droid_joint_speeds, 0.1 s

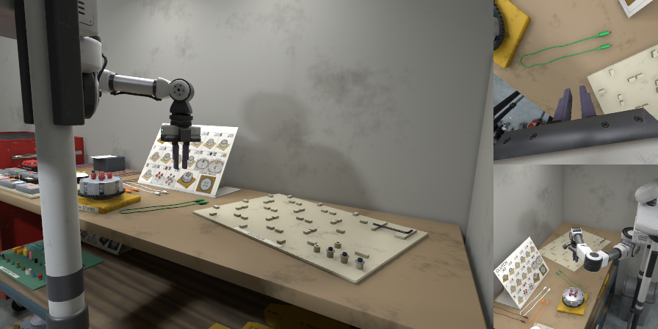R joints -65 99 88 131 82 86 58, 598 -8 151, -1 1 -100, 82 -57 -1, 16. Torso joints 681. Base. Camera -174 -592 299, 90 42 -14, 43 -90 4

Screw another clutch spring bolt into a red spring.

[0.54, 0.06, 0.03, -0.03, -0.05, -0.13, -1.22, 0.86, 0.000, 0.000, 0.000, 0.00]
